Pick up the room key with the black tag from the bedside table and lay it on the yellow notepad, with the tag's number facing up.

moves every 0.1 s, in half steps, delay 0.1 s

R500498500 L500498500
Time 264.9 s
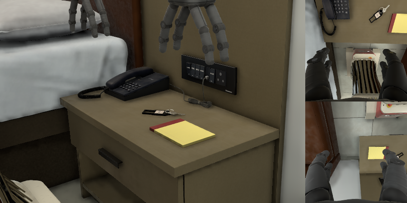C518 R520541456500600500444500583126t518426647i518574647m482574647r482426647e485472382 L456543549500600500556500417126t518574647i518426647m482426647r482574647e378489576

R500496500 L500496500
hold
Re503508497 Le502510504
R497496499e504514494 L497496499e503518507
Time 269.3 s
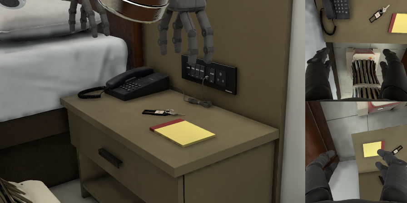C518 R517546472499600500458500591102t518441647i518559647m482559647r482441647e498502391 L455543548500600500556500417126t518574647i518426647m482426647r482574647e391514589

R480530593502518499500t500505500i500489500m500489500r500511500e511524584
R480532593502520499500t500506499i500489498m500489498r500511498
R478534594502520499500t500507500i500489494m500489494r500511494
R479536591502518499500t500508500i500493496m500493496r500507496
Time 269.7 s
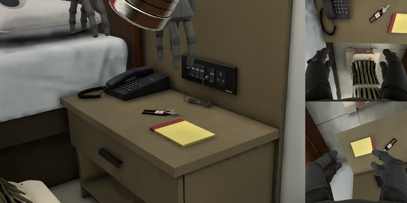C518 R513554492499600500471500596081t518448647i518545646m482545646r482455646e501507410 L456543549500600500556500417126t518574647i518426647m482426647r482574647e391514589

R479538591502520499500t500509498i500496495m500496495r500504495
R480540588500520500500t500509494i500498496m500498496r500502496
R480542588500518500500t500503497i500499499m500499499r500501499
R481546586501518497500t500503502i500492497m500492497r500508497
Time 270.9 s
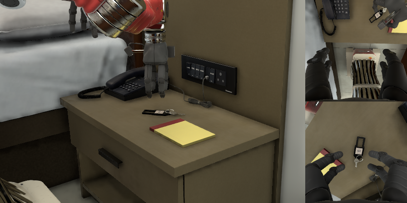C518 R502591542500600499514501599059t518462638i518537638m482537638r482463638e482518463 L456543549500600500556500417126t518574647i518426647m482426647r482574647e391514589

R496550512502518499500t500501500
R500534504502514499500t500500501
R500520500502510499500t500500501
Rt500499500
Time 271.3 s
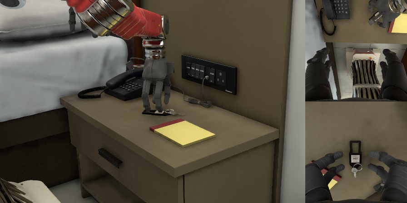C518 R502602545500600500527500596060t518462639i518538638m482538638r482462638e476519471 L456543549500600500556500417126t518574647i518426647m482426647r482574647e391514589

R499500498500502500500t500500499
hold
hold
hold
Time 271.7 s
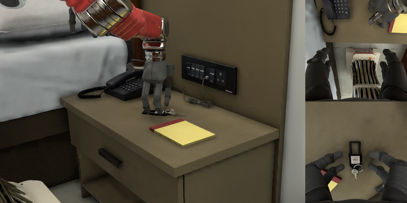C518 R502603545500600500528500596060t518462638i518538638m482538638r482462638e476519471 L456543549500600500556500417126t518574647i518426647m482426647r482574647e391514589

hold
R499494498
hold
hold
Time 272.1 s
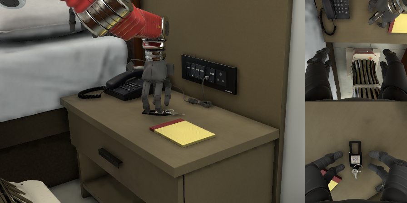C518 R502602545500600500528500596060t518462638i518538638m482538638r482462638e476519471 L456543549500600500556500417126t518574647i518426647m482426647r482574647e391514589

R498496501
hold
hold
R499498498t500504495i500496495m500496495r500504495
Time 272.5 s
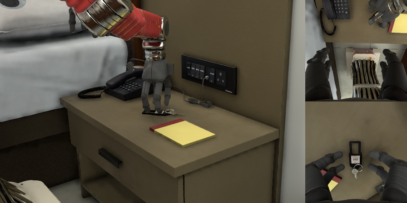C518 R502602545500600500528500596060t518462638i518538638m482538638r482462638e476519471 L456543549500600500556500417126t518574647i518426647m482426647r482574647e391514589

R499502498t500505493i500495493m500495493r500505493
R497508499i500495493m500495493r500505493
R497508499500502500500
R497508497t500501499
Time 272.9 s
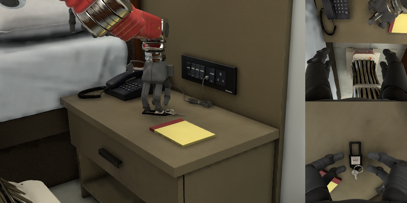C518 R502604545500600500528500596049t518467632i518532631m482532631r482468631e475519471 L456543549500600500556500417126t518574647i518426647m482426647r482574647e391514589

R497508497t500501502i500498499m500498499r500502499
R497508499t500502503i500494498m500494498r500506498
R500508500t500500499i500501500m500501500r500499500
R500508500i500502501m500502501r500498501
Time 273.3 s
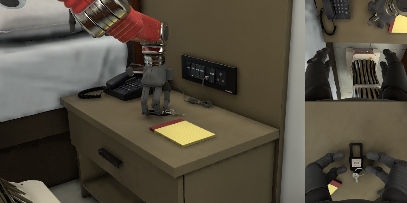C518 R501606544500600500529500596045t518468634i518529630m482529630r482471630e474519472 L456543549500600500556500417126t518574647i518426647m482426647r482574647e391514589

R500508500
R499506498t500500499
R500496500
R499496498
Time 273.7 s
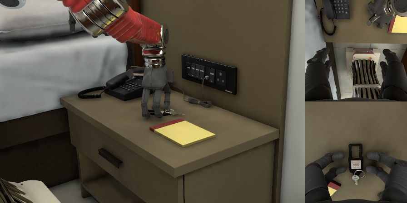C518 R502608545500600500529500596048t518468631i518532631m482531631r482468631e473519473 L455543549500600500556500417126t518574647i518426647m482426647r482574647e391514589

hold
hold
hold
hold
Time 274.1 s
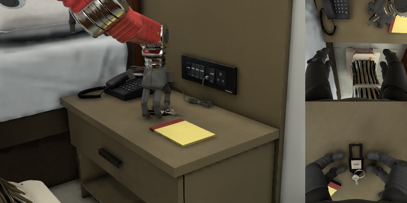C518 R502608544500600500529500596048t518468631i518532631m482532631r482468631e473519473 L456543549500600500556500417126t518574647i518426647m482426647r482574647e391514589

hold
R499498498
R499500498t500501500i500499500m500499500r500502500
Rt500505500i500495500m500495500r500505500
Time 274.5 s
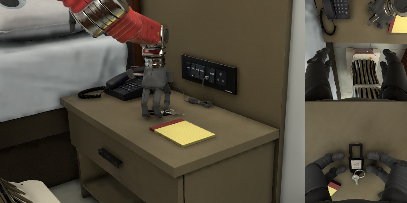C518 R502608544500600500529500596048t518468631i518532631m482532631r482468631e473519473 L456543549500600500556500417126t518574647i518426647m482426647r482574647e391514589

hold
Ri500495500m500495500r500505500
Rt500505500i500495500m500495500r500505500
Ri500495500m500495500r500505500
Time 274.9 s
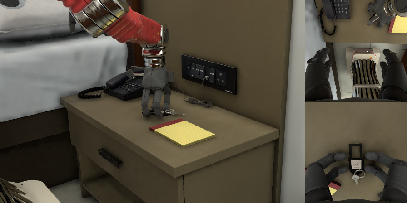C518 R502608544500600500529500596037t518473631i518527631m482527631r482473631e473519473 L455543549500600500556500417126t518574647i518426647m482426647r482574647e391514589

Ri500495500m500495500r500505500
Rt500502500i500495500m500495500r500505500
Rt500502500i500495500m500501500r500499500
Rt500503500i500495500m500501500r500499500
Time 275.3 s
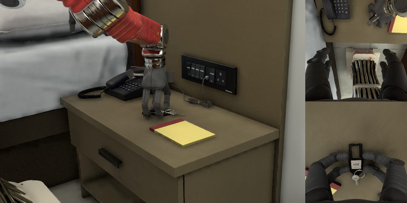C518 R502608544500600500529500596028t518477631i518521631m482524631r482476631e473519473 L455543549500600500556500417126t518574647i518426647m482426647r482574647e391514589

Rt500503500i500495500
Rt500499500i500499500m500499500r500501500
Rt500502498i500495497m500494498r500506498
Rr500507498
Ri500494497
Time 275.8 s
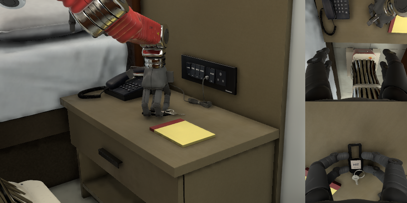C518 R502608544500600500529500596025t518478631i518519631m482524630r482476630e473519473 L456543549500600500556500417126t518574647i518426647m482426647r482574647e391514589

hold
hold
R500492500
R500486500
R500476500
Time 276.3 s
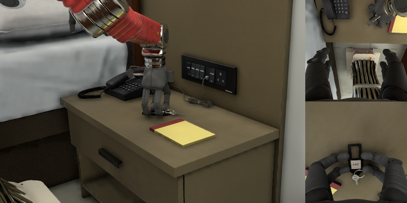C518 R502607544500600500529500596024t518479630i518518630m482522630r482477630e474519472 L456543549500600500556500417126t518574647i518426647m482426647r482574647e391514589

R498470501t500503500m500495499r500507498
R498468501t500503499i500494497m500494498r500508497
R499472498t500504499i500493497r500509496
R501482497t500504498i500492496m500493497r500510495
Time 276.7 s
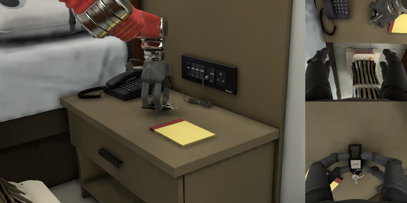C518 R502601544500600500529500596023t518479630i518518630m482522630r482477631e476520469 L456543549500600500556500417126t518574647i518426647m482426647r482574647e391514589

Ri500491496m500492497
Rt500505498r500511495
R498496501
hold
Ri500490495m500491496
Rr500512494
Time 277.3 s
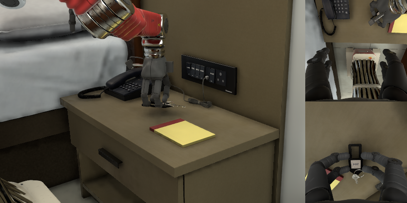C518 R501600544500600500529500596023t518479630i518518630m482522630r482477631e476520469 L456543549500600500556500417126t518574647i518426647m482426647r482574647e391514589

R499498503t500505497
Ri500489495m500490496
R498496501
Rt500506497r500513494
hold
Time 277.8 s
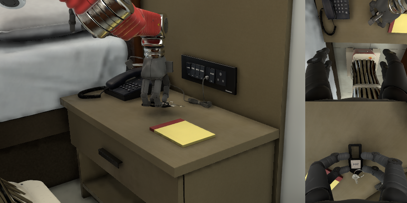C518 R501600545500600500529500596023t518479630i518518630m482522630r482477631e476519470 L456543549500600500556500417126t518574647i518426647m482426647r482574647e391514589

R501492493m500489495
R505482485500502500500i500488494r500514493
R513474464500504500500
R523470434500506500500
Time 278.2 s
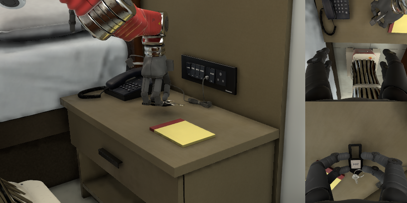C518 R503598541500600500530500595023t518479630i518518630m482522630r482477631e479521464 L456543549500600500556500417126t518574647i518426647m482426647r482574647e391514589

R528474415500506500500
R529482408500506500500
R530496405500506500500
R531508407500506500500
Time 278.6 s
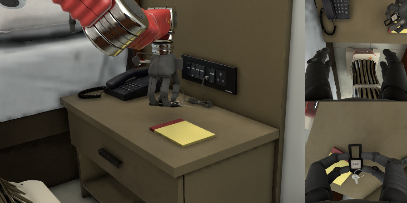C518 R508594525500600500534500594023t518479630i518518630m482522630r482477631e484525449 L456543549500600500556500417126t518574647i518426647m482426647r482574647e391514589

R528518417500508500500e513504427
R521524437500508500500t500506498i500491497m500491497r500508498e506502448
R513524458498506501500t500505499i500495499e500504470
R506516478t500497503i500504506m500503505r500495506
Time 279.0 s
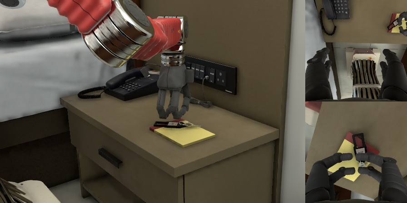C518 R514599509500600500539500592003t518487627i518506625m482510625r482491625e486526433 L456543549500600500556500417126t518574647i518426647m482426647r482574647e391514589

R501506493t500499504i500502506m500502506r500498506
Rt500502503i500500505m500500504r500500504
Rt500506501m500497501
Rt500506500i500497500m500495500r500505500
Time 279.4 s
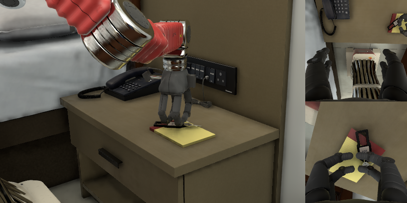C518 R514601507500600500539500592003t518488631i518507631m482511630r482489630e486527431 L456543549500600500556500417126t518574647i518426647m482426647r482574647e391514589

R500496500t500501500i500503500m500501500r500499500
R500494500t500495500i500509500m500506500r500495500
R500492500500498500500t500491500i500512500m500510500r500491500
R498488501502496499500t500489500i500513500m500511500r500489500
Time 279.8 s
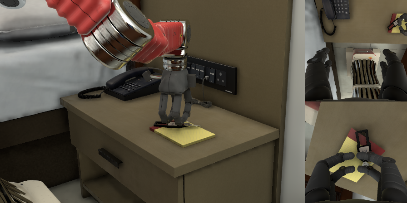C518 R514600507500600500539500592006t518488631i518511631m482512630r482488630e486527431 L456543549500600500556500417126t518574647i518426647m482426647r482574647e391514589

R496484502502494499500t500489501i500512500m500511500r500488500
R496482506500494500500t500489501i500512500m500512500r500488500
R496482510500492500500t500489501i500512500m500512500r500488500
R493486514500492500500t500489504i500512505m500512505r500488505
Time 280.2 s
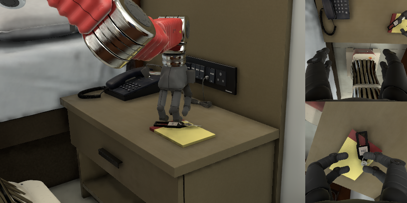C518 R514597508500600500535500594035t518474632i518525631m482525630r482475630e487526431 L456543549500600500556500417126t518574647i518426647m482426647r482574647e391514589

R492488516499494498500t500490507i500511508m500511508r500489508
R491494519499494498500t500493506
R489500520500494500500
R489506515500494500500t500497502
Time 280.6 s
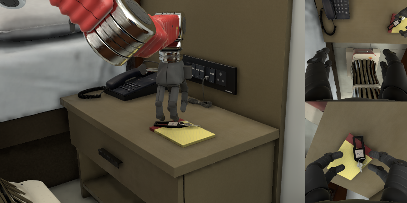C518 R512596512500600500530500595059t518462638i518538638m482538638r482462638e487526434 L456543549500600500556500417126t518574647i518426647m482426647r482574647e391514589

R492508512500494500500t500499500
R494508507500494500500t500500499
R497508503500494500500t500501499
R499506503500494500500
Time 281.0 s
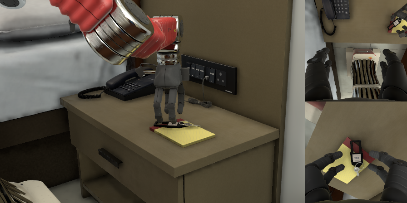C518 R510599514500600500526500597060t518462638i518538639m482538638r482462638e486526437 L456543549500600500556500417126t518574647i518426647m482426647r482574647e391514589

hold
R500498500500498500500
R499498498
hold
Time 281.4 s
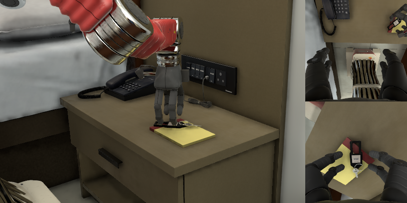C518 R510600514500600500524500597060t518462638i518538639m482538638r482462638e486526438 L456543549500600500556500417126t518574647i518426647m482426647r482574647e391514589

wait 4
R501498497
hold
R499496498
hold
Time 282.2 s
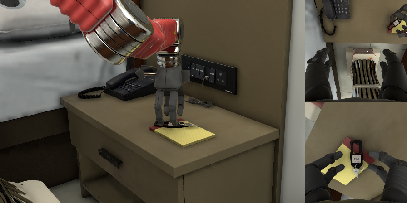C518 R511600514500600500524500597060t518462638i518538639m482538638r482462638e486526437 L456543549500600500556500417126t518574647i518426647m482426647r482574647e391514589

hold
R500498500t500503497i500498497m500497497r500503497
R498502501t500505493i500495493m500495493r500505493
R498506501m500495493r500505493
R497508499i500497495r500503495
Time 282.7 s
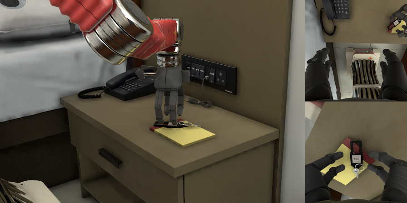C518 R511600514500600500524500597055t518465635i518535636m482535635r482465635e486526437 L456543549500600500556500417126t518574647i518426647m482426647r482574647e391514589

R497508499502498499500t500501499
R496508500t500501500i500499500r500501500
R497510499t500501504i500495499m500495499r500505499
R497510499t500499501i500500499m500500499r500499500
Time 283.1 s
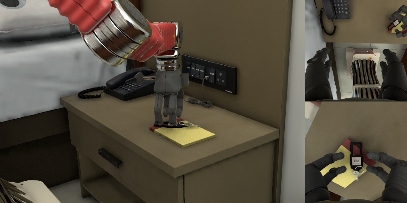C518 R510603514500600500523500597049t518467632i518532631m482532631r482468631e485527438 L456543549500600500556500417126t518574647i518426647m482426647r482574647e391514589

R499508498t500500499i500501499m500501500r500499500
R500506500t500501497i500502500
R500504500
R498504501
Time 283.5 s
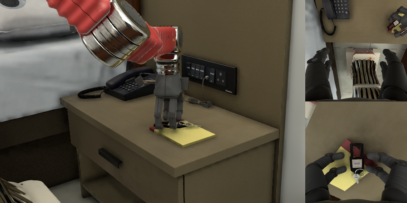C518 R510605514500600500523500597048t518468632i518532630m482532631r482468631e484528438 L456543549500600500556500417126t518574647i518426647m482426647r482574647e391514589

R498504501
R500506500
R499496498
R499496498
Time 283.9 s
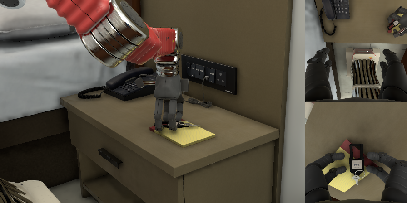C518 R510606514500600500523500597048t518468631i518532630m482532630r482468630e484528439 L455543549500600500556500417126t518574647i518426647m482426647r482574647e391514589

hold
hold
hold
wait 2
R498500501t500501500i500498500m500498500r500502500
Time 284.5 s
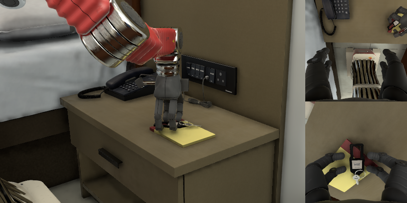C518 R510606514500600500523500597048t518468631i518532630m482532631r482468630e484528438 L456543549500600500556500417126t518574647i518426647m482426647r482574647e391514589

Rt500504500i500495500m500495500r500505500
hold
Rt500504500i500495500m500495500r500505500
Rt500505500i500495500m500495500r500505500
Ri500495500m500495500r500505500
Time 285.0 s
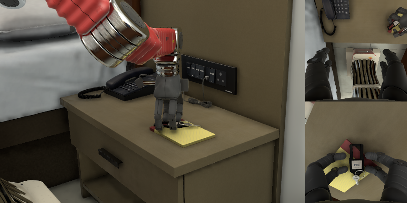C518 R510606514500600500523500597039t518472631i518527630m482528631r482472630e484528438 L456543549500600500556500417126t518574647i518426647m482426647r482574647e391514589

R499498498t500503500i500501500m500495500r500505500
Rt500502500i500501500m500495500r500505500
Rt500502500m500501500r500499500
Rt500503500m500501500r500499500
Rt500503500
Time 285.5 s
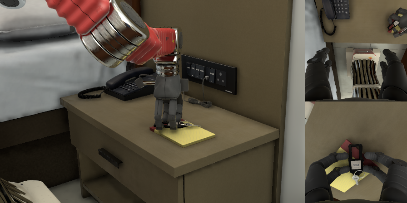C518 R510606514500600500523500597034t518477631i518526631m482524631r482476631e484528438 L455543549500600500556500417126t518574647i518426647m482426647r482574647e391514589

Rt500503500
Rt500503500
hold
Rt500497500i500499500m500499500r500501500
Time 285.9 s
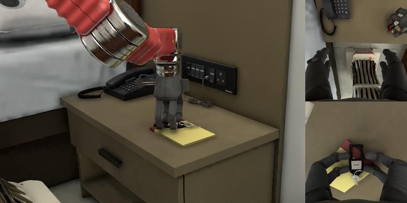C518 R510606514500600500523500597030t518480631i518527631m482525631r482476630e484528438 L456543549500600500556500417126t518574647i518426647m482426647r482574647e391514589

Rt500500499i500494498m500494498r500506498
Rt500503497i500489496m500489496r500510496
Rt500507496i500486494m500487494r500513494
Rt500504498i500492497m500490496r500510496
